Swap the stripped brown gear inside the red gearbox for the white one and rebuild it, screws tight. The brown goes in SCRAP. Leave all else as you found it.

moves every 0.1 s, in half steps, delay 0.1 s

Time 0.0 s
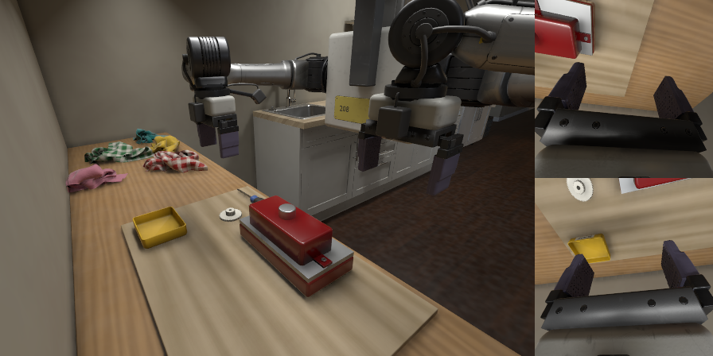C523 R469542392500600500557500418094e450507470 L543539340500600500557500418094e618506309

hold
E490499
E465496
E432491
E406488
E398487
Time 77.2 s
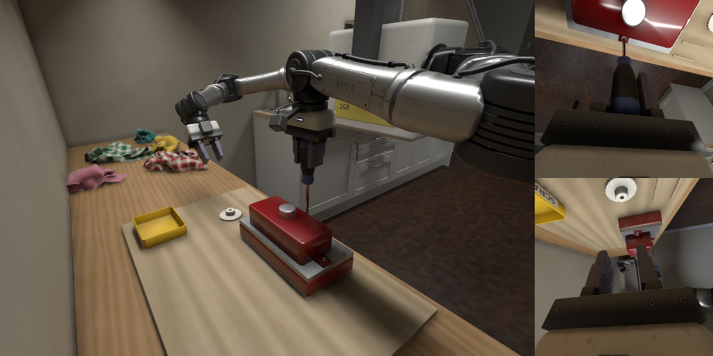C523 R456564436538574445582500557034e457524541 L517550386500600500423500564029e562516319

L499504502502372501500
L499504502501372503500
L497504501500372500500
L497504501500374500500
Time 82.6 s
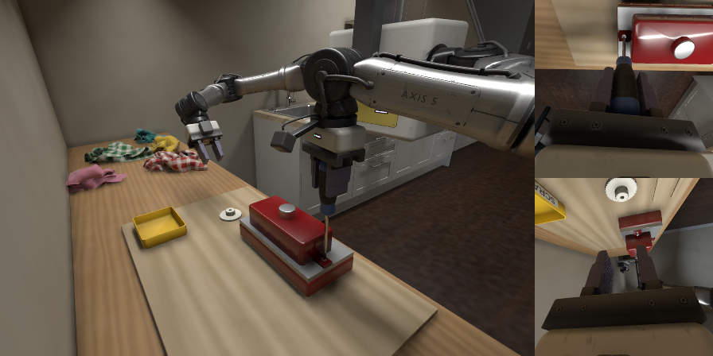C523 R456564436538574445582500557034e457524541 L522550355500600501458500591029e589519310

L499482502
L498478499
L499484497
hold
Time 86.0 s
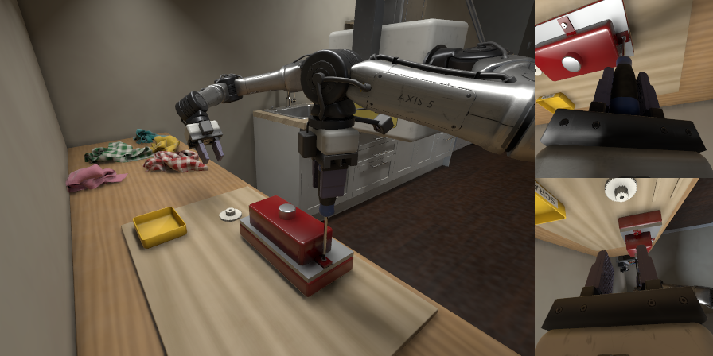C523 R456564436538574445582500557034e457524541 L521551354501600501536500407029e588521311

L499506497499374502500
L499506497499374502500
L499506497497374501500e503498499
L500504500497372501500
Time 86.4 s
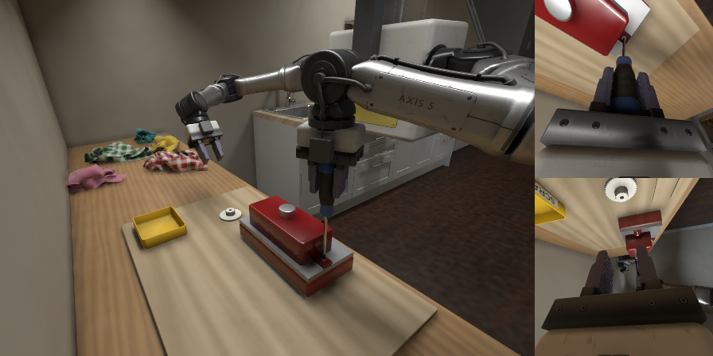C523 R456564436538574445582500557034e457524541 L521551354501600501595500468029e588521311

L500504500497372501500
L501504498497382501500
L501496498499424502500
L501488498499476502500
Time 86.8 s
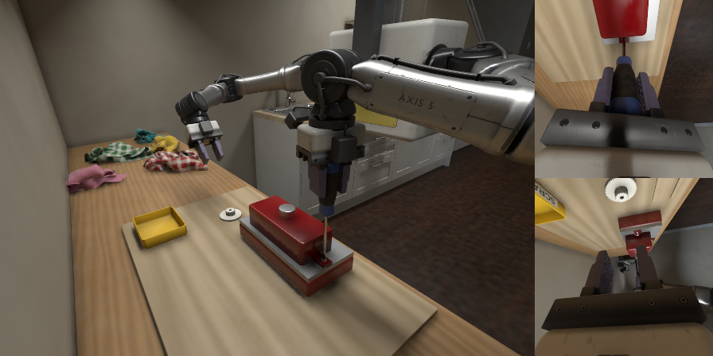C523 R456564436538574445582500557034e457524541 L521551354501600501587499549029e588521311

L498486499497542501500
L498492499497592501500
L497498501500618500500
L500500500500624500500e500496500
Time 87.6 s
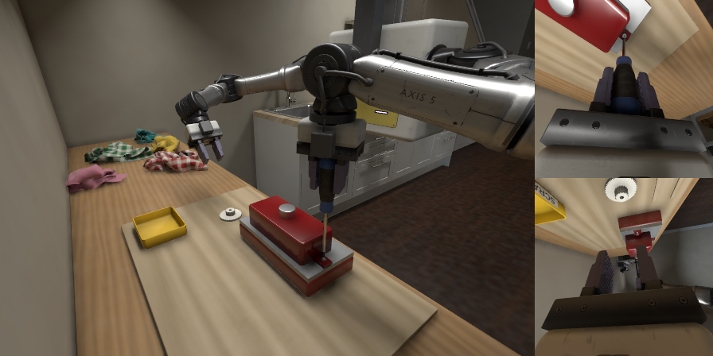C523 R456564436538574445582500557034e457524541 L521549354500600500574500433029e588521311

L500500500498626499500e501494498
L500500500498626499500
L500498500500626500500
L499500502500624500500
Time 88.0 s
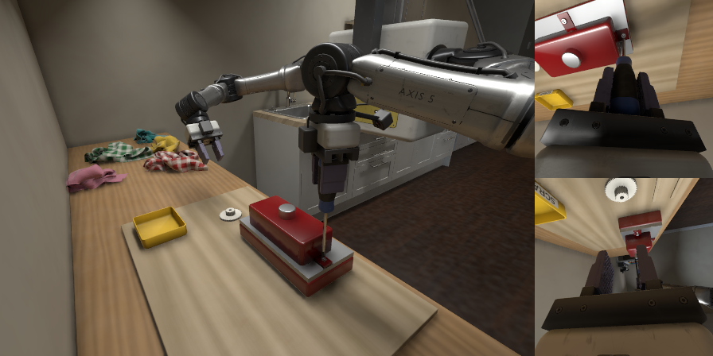C523 R456564436538574445582500557034e457524541 L521549354500600500495500400029e588520311

L499500502500624500500
L502500501500624500500
L502500501500626500500e500492500
L502500501500626500500
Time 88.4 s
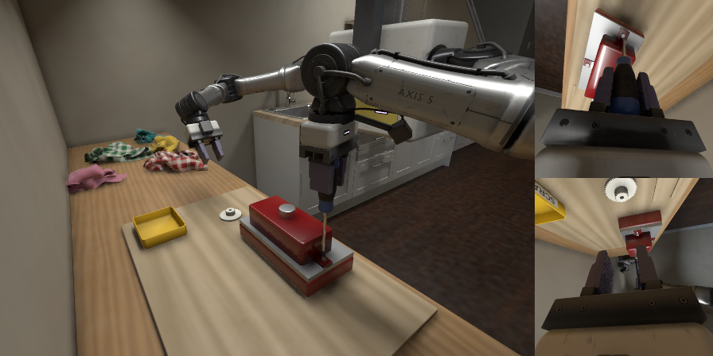C523 R456564436538574445582500557034e457524541 L521549355500600500420500440029e588520311

L500500500500626500500
L501500498500624500500
L501500498500624500500
L503500499499626502500
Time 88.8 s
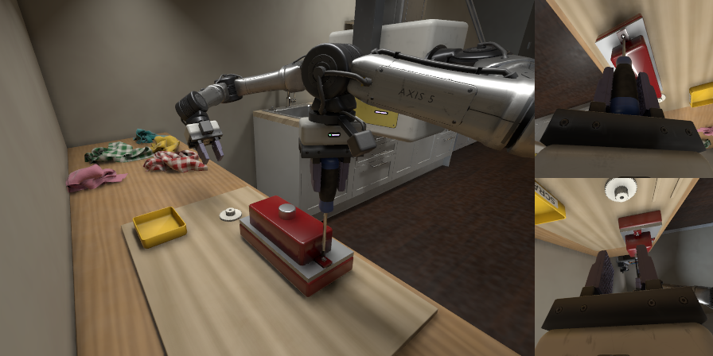C523 R456564436538574445582500557034e457524541 L521549355500600500403500524029e588520311

L500502500499624502500
L500504500500616500500
L500510500500576500500
L500514500500532500500e505500498
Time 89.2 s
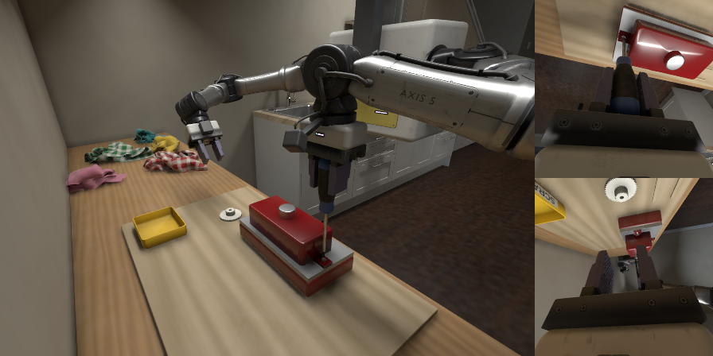C523 R456564436538574445582500557034e457524541 L521550354500600500452500588029e588521311

hold
hold
L500506500
hold
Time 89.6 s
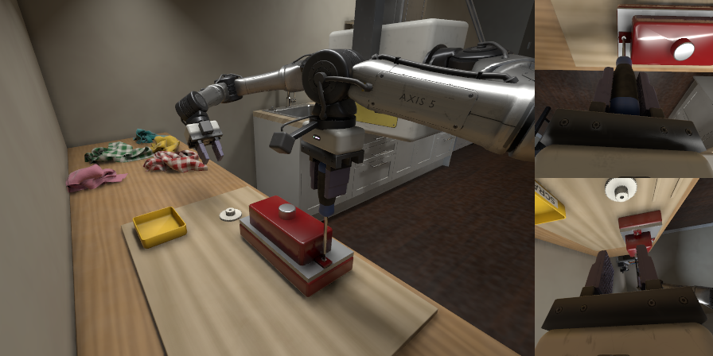C523 R456564436538574445582500557034e457524541 L521551354500600501458500591029e588520311

L500506500499492502500
L500506500499450502500
L499504502500404500500
L499504502500380500500
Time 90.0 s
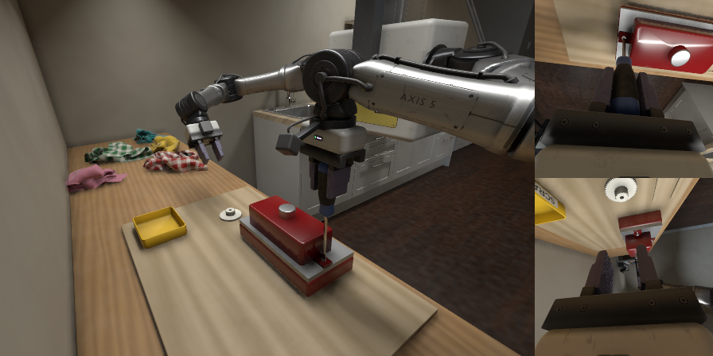C523 R456564436538574445582500557034e457524541 L521551354500600501431500573029e588521311

L499506502500374500500
L497506501499374502500
L497504501499372502500e500500500
L497504501499372502500
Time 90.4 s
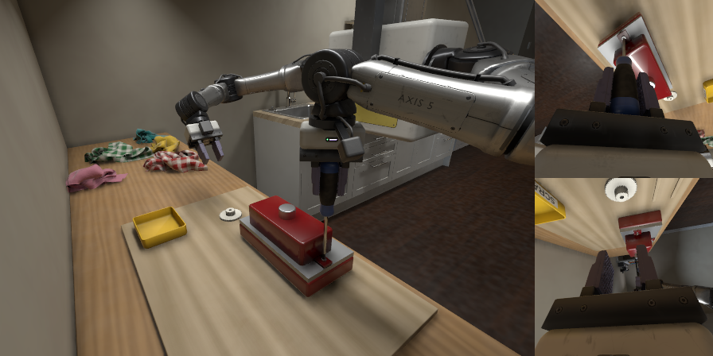C523 R456564436538574445582500557034e457524541 L521551355501600500400501494029e588521311

L498504499499372502500
L498504499499372502500
L498506499499372502500
L498506499499372502500e503500499
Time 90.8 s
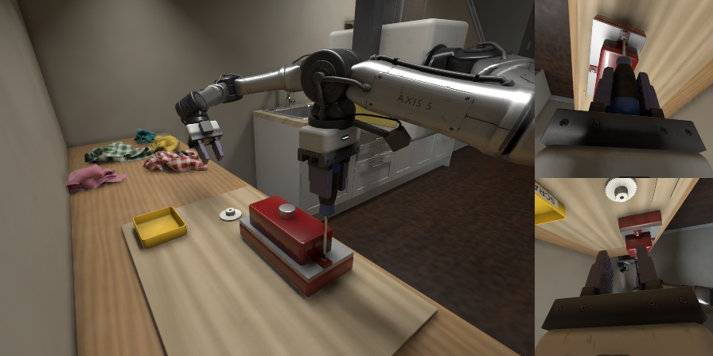C523 R456564436538574445582500557034e457524541 L521551354501600500441501419029e588522311

L498504499499372502500
L498504499499372502500
L498504499499372502500
L498504499499372502500
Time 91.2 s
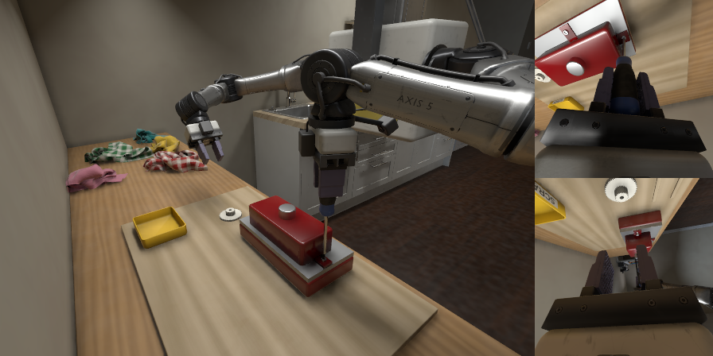C523 R456564436538574445582500557034e457524541 L521551354501600501525500403029e588522311

L498506499499372502500
L498506499497374501500
L498506499497374501500e503502499
L499504497496372503500
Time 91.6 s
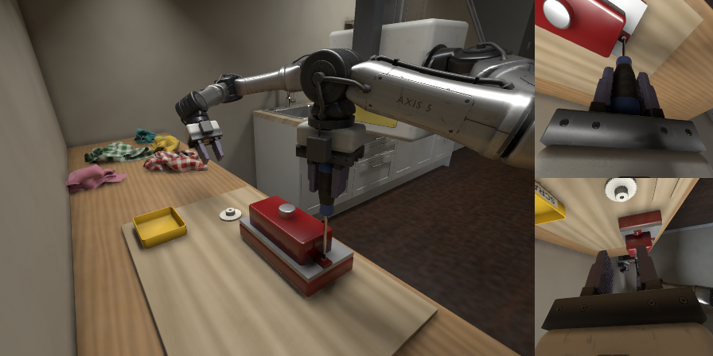C523 R456564436538574445582500557034e457524541 L521551354501600501591499458029e587523311

L501504498498372504500e509478496
L501504498496372503500
L501504498497380501500e504484497
L498496499497422501500
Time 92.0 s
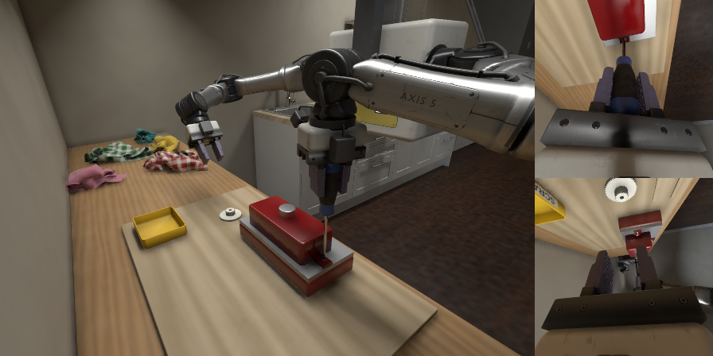C523 R456564436538574445582500557034e457524541 L521550354500600501591499542029e588520310

L498488499497476501500
L498486499499542502500
L498492499500592500500
L500498500500618500500
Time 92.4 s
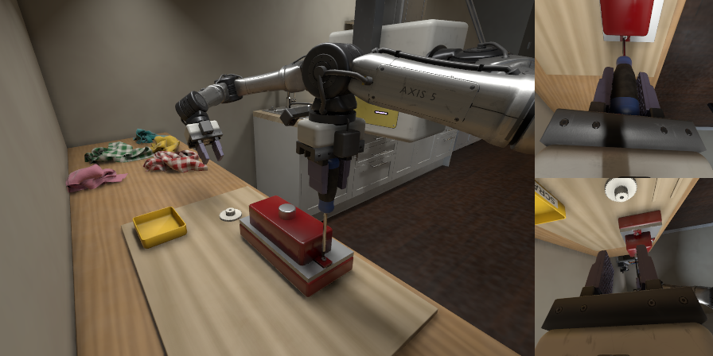C523 R456563436538574445582500557034e457524541 L521549354500600500597500525029e588519310

L500500500500624500500
L500500500500624500500
L500500500500624500500e500496500
L500498500500626500500
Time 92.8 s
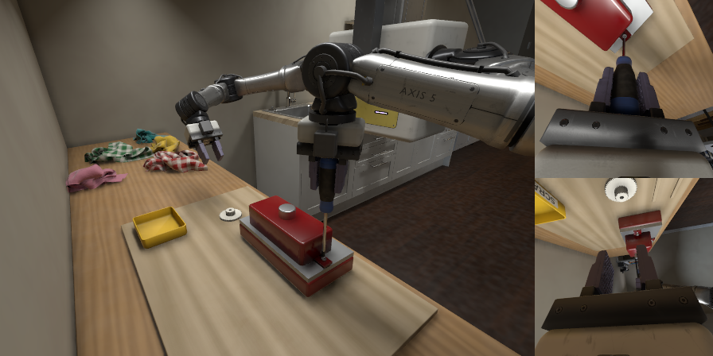C523 R456564436538574445582500557034e457524541 L521549354500600500581500441029e588519310

L500498500500624500500
L499500502498624499500
L499500502498626499500
L499500502500626500500e497496501
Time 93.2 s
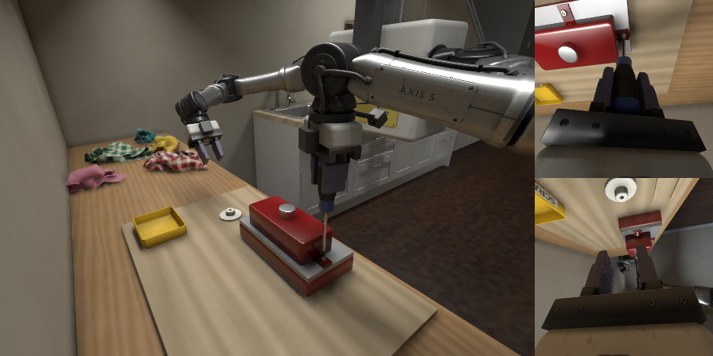C523 R456564436538574445582500557034e457524541 L521549354500600500506500400029e587519311

L500500500500624500500
L500500500500624500500
L502500501500624500500
L502500501500626500500
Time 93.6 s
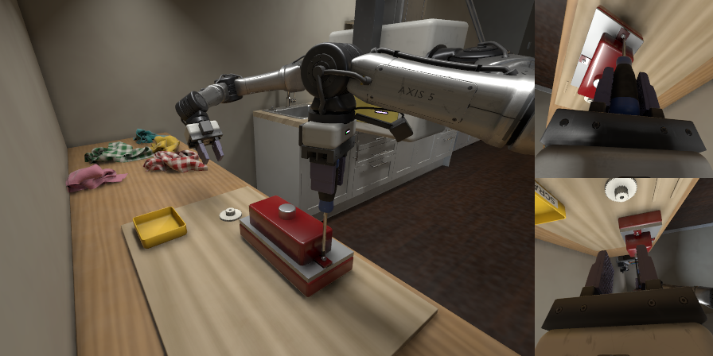C523 R456564436538574445582500557034e457524541 L521549355500600500427500431029e588519311

L500498500500626500500
L500498500500626500500e504494497
L500500500500624500500
L503500499500624500500
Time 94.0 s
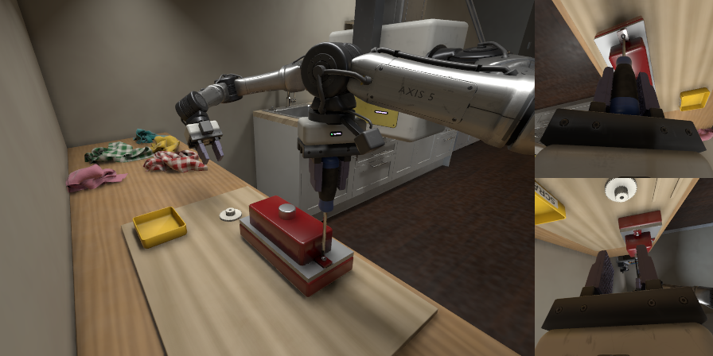C523 R456564436538574445582500557034e457524541 L521549355500600500401500513029e588518310

L503500499500624500500
L501502498500626500500
L500506500500618500500
L500510500500576500500
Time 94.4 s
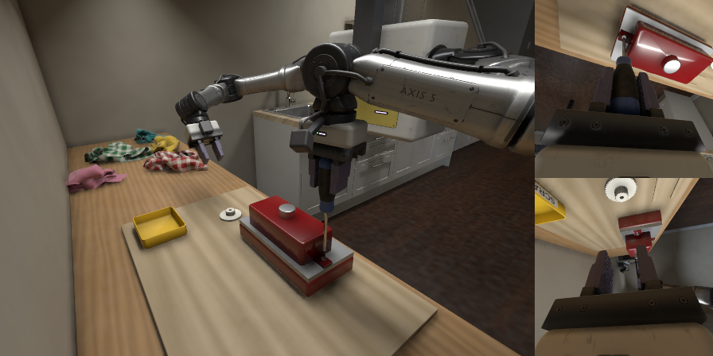C523 R456564436538574445582500557034e457524541 L521549354500600500446500584029e588519310

L500514500
L500510500500506500500
hold
hold
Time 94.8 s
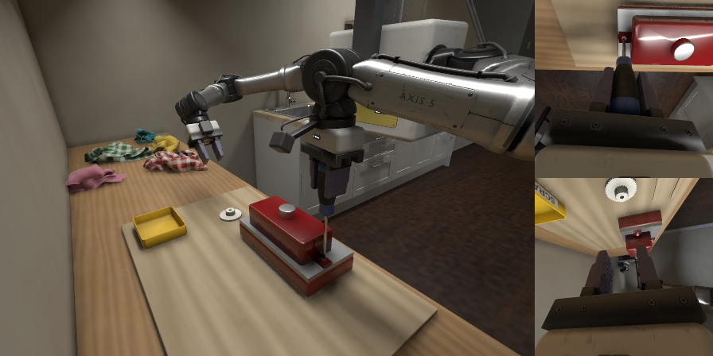C523 R456564436538574445582500557034e457524541 L521550354500600500458500591029e588520311

L500506500499450502500e503496499
L500506500499400502500
L500506500500376500500
L497506501500374500500
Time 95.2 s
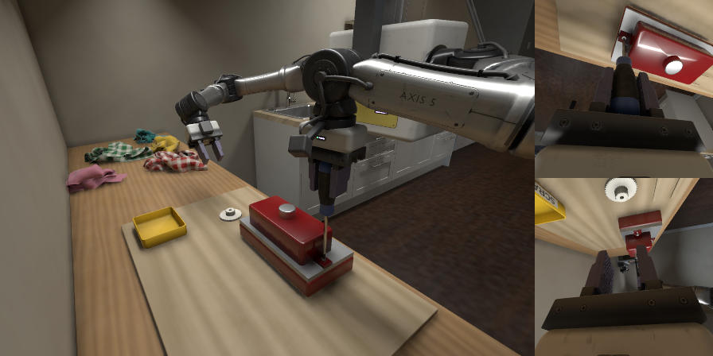C523 R456564436538574445582500557034e457524541 L521550354500600500417500556029e588520310

L497506501500372500500
L497506501499372502500
L499506502499372502500e503498499
L497506501499372502500
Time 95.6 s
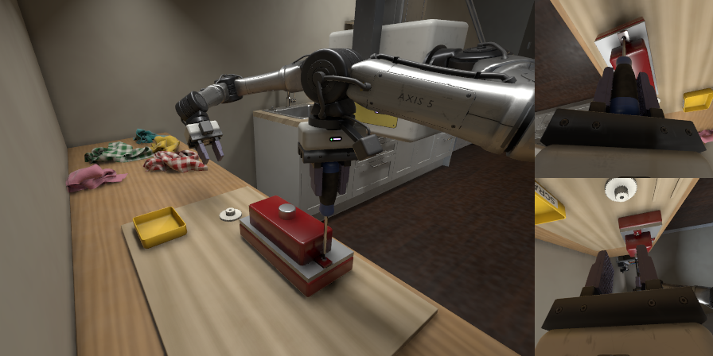C523 R456564436538574445582500557034e457524541 L521550355501600500404501472029e588520311

L497506501499374502500
L498506499499374502500
L498506499498372504500
L498506499498372504500
